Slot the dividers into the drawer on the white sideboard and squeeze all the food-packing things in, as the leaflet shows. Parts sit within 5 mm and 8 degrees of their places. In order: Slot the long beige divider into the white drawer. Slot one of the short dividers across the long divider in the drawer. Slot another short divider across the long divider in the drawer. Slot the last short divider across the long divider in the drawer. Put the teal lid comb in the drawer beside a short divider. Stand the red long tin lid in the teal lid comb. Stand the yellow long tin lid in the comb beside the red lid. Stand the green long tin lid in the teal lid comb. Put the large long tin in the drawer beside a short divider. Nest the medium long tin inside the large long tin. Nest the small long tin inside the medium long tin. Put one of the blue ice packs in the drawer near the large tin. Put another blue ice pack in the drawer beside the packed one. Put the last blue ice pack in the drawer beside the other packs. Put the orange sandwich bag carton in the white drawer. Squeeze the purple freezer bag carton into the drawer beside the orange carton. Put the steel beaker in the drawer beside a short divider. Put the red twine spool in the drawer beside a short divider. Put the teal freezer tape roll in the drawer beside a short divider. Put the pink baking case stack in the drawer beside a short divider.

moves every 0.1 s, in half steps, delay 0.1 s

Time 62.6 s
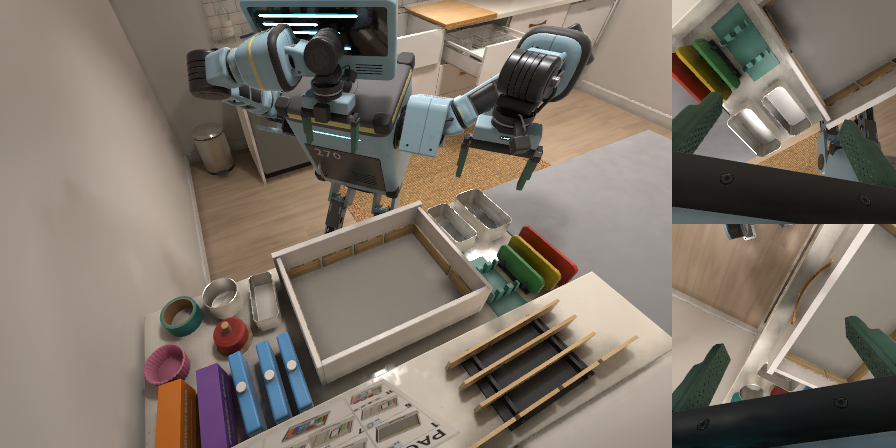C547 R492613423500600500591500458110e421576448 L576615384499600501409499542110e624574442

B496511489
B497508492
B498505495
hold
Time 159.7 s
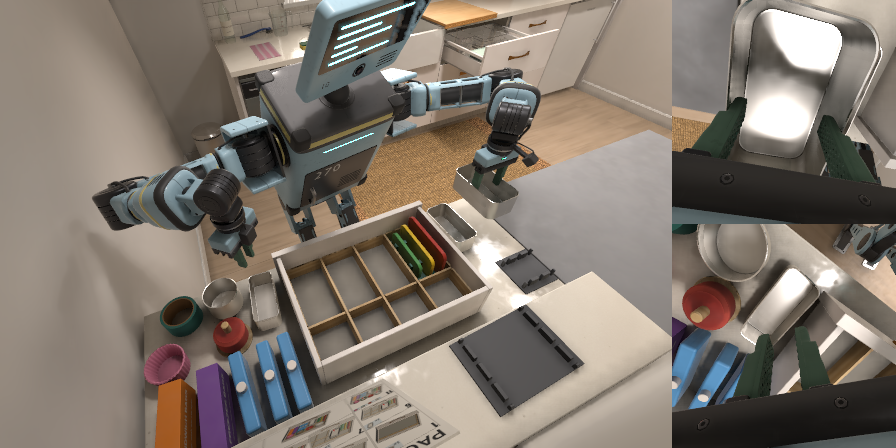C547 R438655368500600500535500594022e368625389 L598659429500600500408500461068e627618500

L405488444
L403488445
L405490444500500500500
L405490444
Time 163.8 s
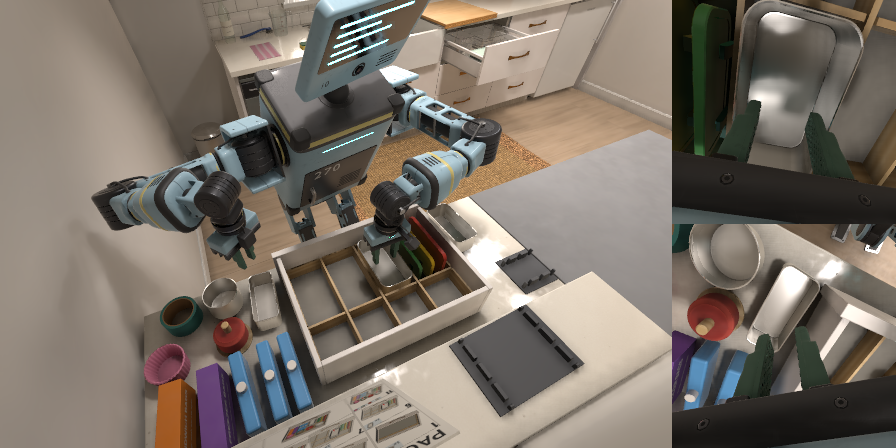C547 R438656368500600500553500585022e368624389 L523680387499600500408499462038e587621432

R502508499500536500500 L550440535
R502508499500538500500 L574468549500498500500
R504506498500538500500 L589490557
R502506499500538500500 L590498559502498499500
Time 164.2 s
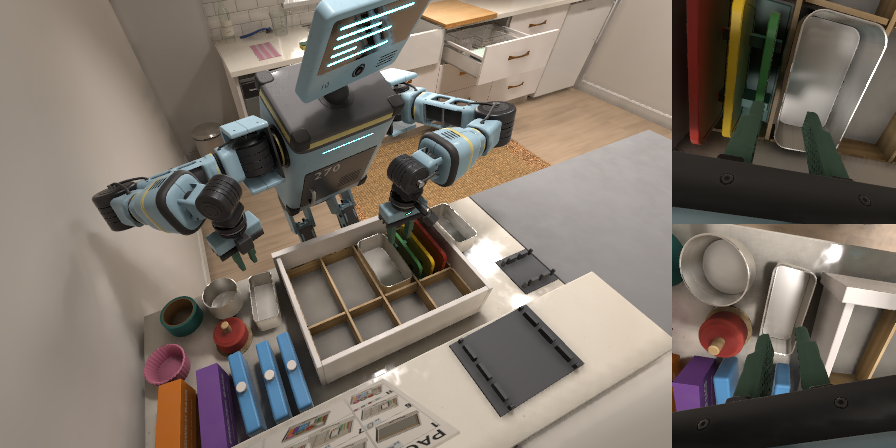C547 R438658368500600500574500567022e368625389 L535669395500600499408499461037e597614440

R501508497500538500500 L588500560502498499500e568500577
R499508498500538500500 L587500558e566500585
R499508498500536500500 L587500558502498499500e560506588
R502508499500536500500 L590500559e552508590
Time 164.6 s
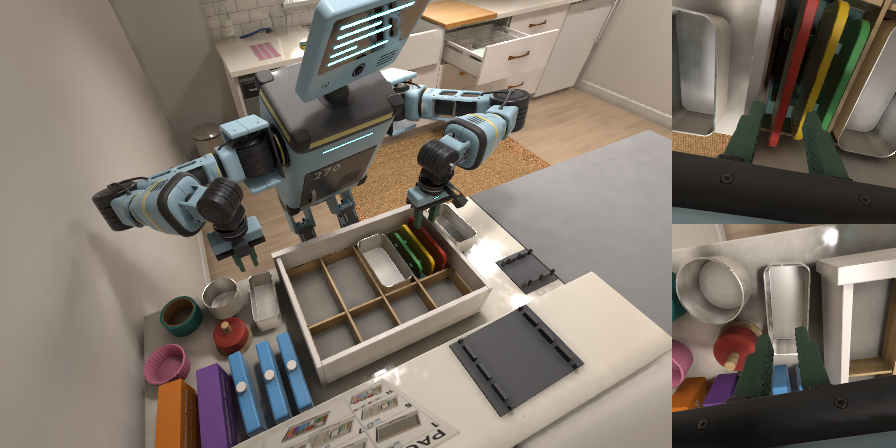C547 R438659367500600500590500544022e368625389 L555669407500600499408500460037e612614457

R502508499500538500500 L590502559502498499500e545506594
R501506497500538500500 L586504556500498500500
R501506497500532500500 L570524547500498500500
R502506499500524500500 L550546535
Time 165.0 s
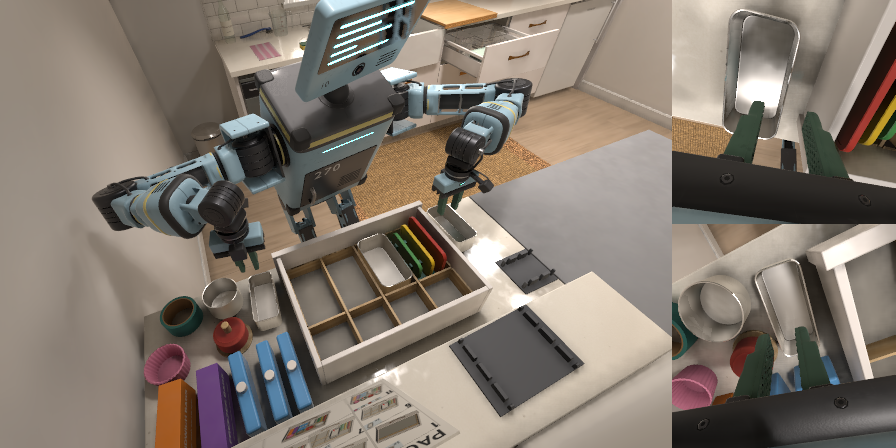C547 R438661367500600500598500517022e368625390 L573670419500600499409500458037e622616478

R501504497500518500500 L527554517
R499502498500512500500 L510550506
L503530501
L500512500
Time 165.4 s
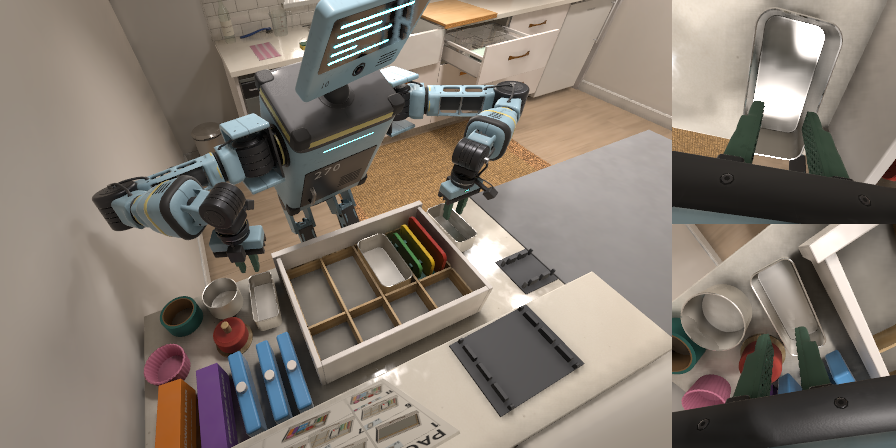C547 R438662367500600500600500505022e368625390 L579680423500600500409500458037e625622486

R500500500500500500500
hold
R500500500 L500502500
L503522496
L504544495
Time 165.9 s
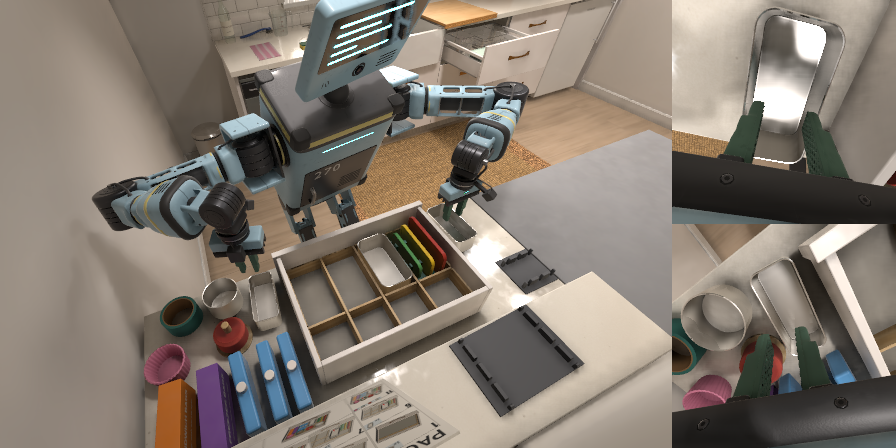C547 R438662367500600500600500505022e368625390 L579681423500600500409500458037e625623486

L503552496e500518496
L499546498500500500520
L500526500
L500508500
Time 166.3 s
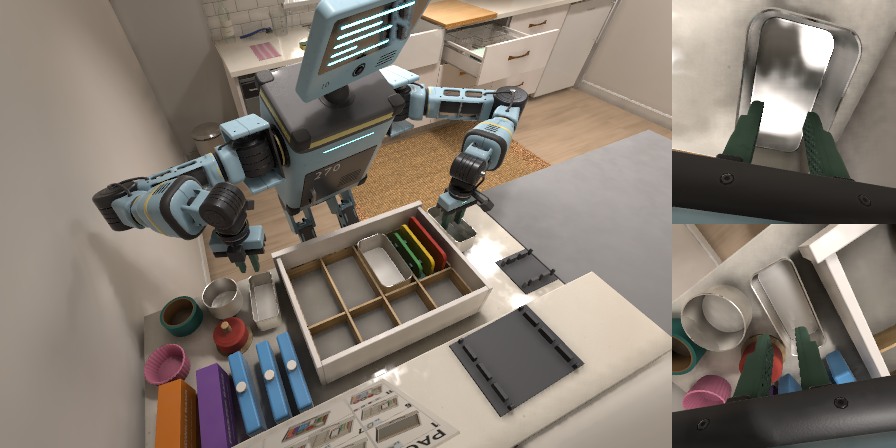C547 R439662367500600500600500505022e368625390 L579691422500600500409500458046e625627485

hold
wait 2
R500500500500502500500 L500498500
R500502500500508500500 L500474500
R500504500500516500500 L500444500
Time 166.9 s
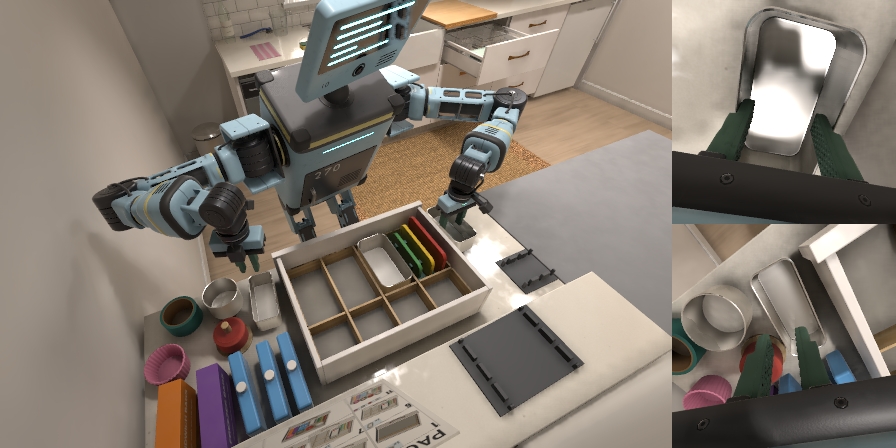C547 R438662367500600500600500505022e368625390 L579692422500600500409500458054e625627485

R500506500500526500500 L500420500
R502506499500534500500 L500410500
R501508497500538500500 L499404498e496450500
R501508497500538500500 L496408497
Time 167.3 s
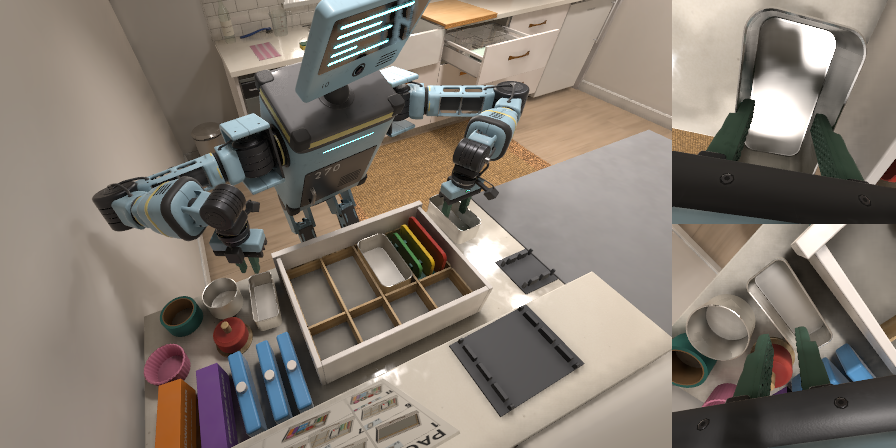C547 R439663367500600500599500487022e368625390 L579676422500600500409500458054e625621485

R501508497500538500500 L479416486
R502508499500538500500 L456434473
R501508497500540500500 L434460456
R501508497500540500500 L419484446500502500500
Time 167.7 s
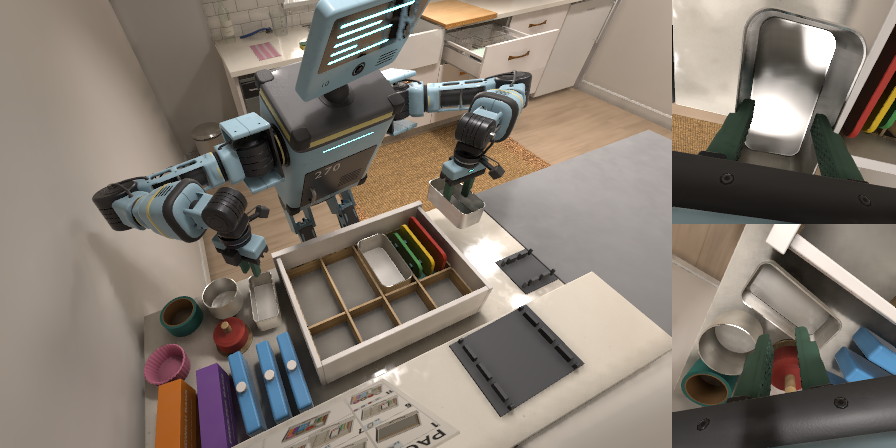C547 R439664366500600500591500459022e368625390 L575659419500600500409500458054e622612480

R501508497500538500500 L414498444e457478410
R502508499500538500500 L414500444
R502508499499538498500 L415500446500502500500
R501506497499538498500 L412500445
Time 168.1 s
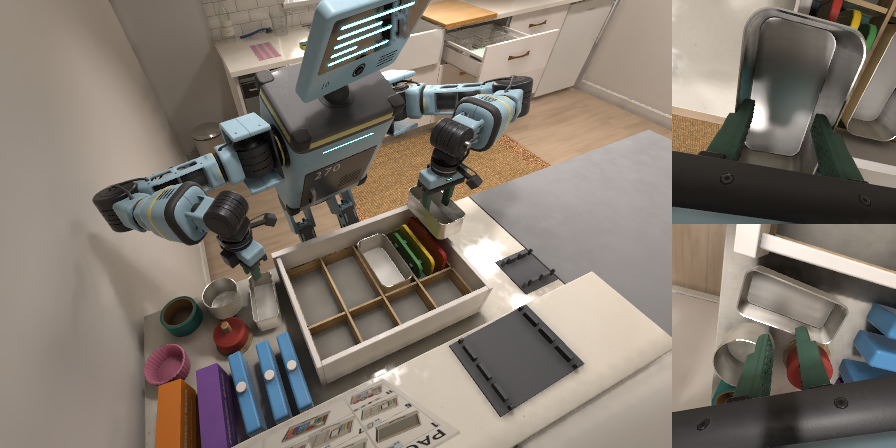C547 R439666366500600500575500434022e368626389 L556657408500600501409501459054e613608461

R499508498500538500500 L412500445498502501500
R499508498500538500500 L414500444
R502508499500538500500 L416504445500502500500e427494435
R502508499500538500500 L421512449500502500500e426496442
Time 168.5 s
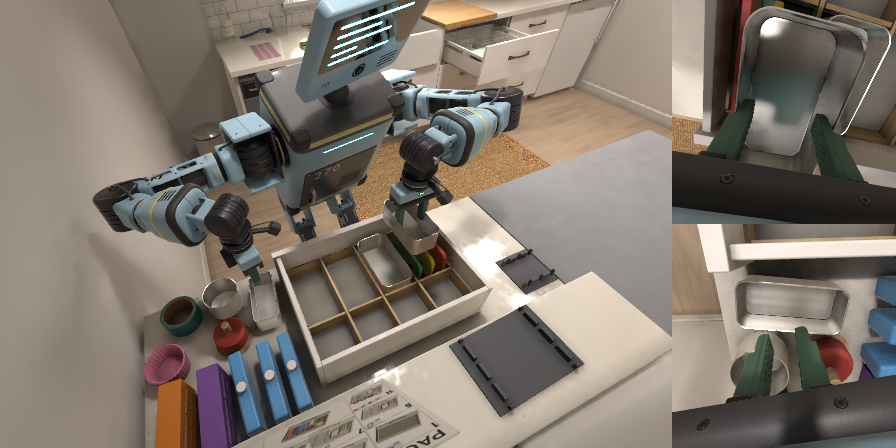C547 R439668365500600500553500415022e368626390 L537657396500600500408500460054e599607444

R502508499500534500500 L438528460
R502504499500526500500 L462544475
R502502499500518500500 L483552489
R500502500500512500500 L494548497
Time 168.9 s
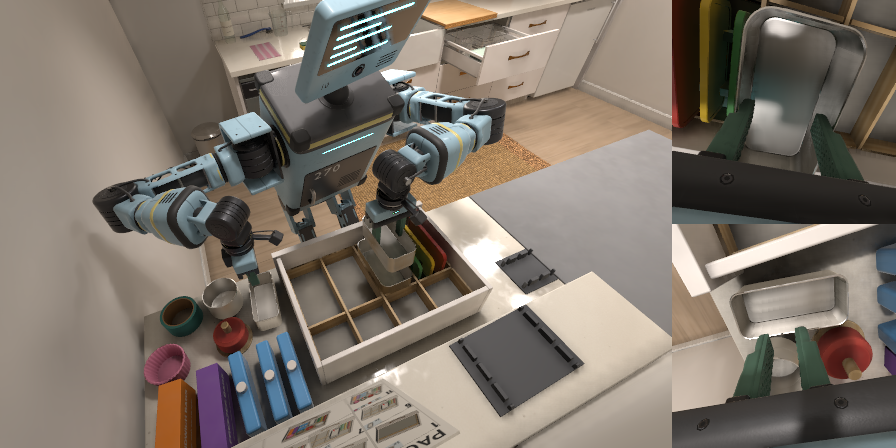C547 R439669365500600500531500405022e368626389 L524663388500600501408501461054e587609434

R500502500 L500530500
hold
hold
hold
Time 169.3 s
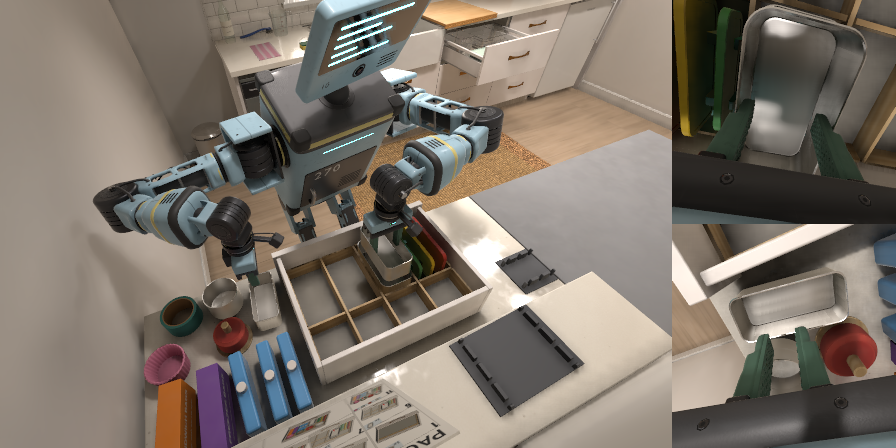C547 R440670365500600500526500403022e368626389 L523670387500600500408500461054e586613433

L500508500
L500520500
L500524500
L500524500
L498530501
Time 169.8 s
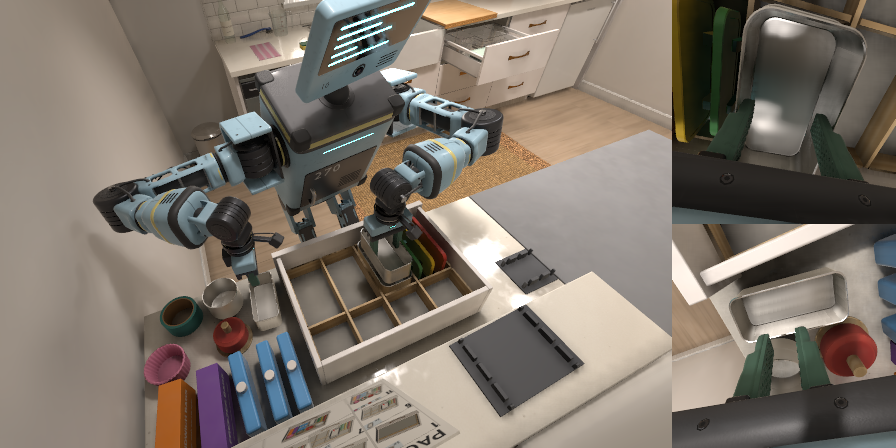C547 R440670365500600500526500403022e368626389 L523673387500600500408500461054e587615433

L498536501e499512498
L500540500
L500542500
L500544500
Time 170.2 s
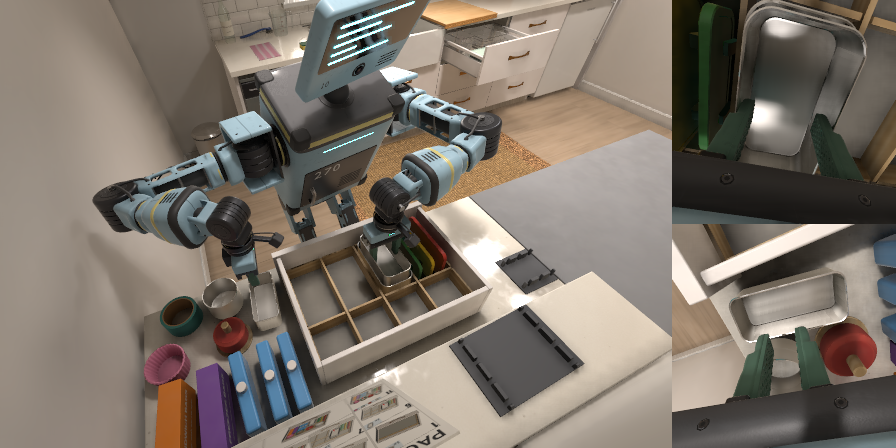C547 R440669365500600500526500403022e368625389 L523681387500600500408500461054e586618432

L500536500
L500522500
hold
hold
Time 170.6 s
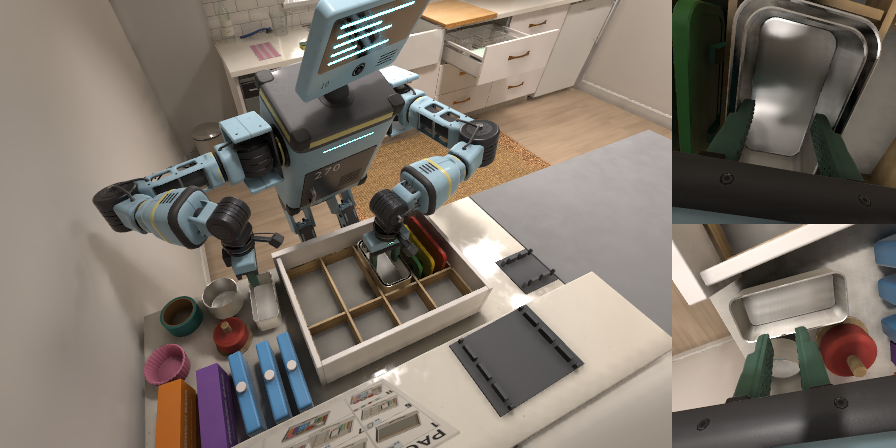C547 R440670365500600500526500403022e368626389 L523688387500600500408500461054e586622432

L500502500499500498490
L500502500499500498490
L500502500499500498490
hold
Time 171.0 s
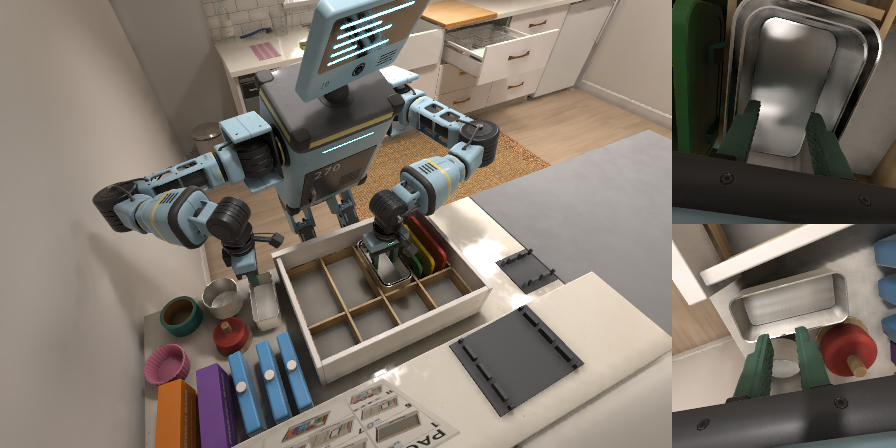C547 R440670365500600500526500403022e368626389 L523689387500600500408500461043e586622432

R500500500500502500500 L500494500
R500502500500510500500 L500468500
R500504500500518500500 L505440504
R500506500500528500500 L523426522e528454523
